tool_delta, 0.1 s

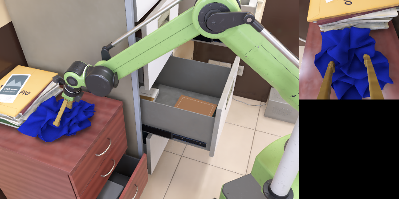R -393 846 888, -44 89 12, 28 1 96, 96. Camera 1112, -2 66 75, 100 3 0

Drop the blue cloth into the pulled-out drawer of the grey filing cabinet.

R499500518
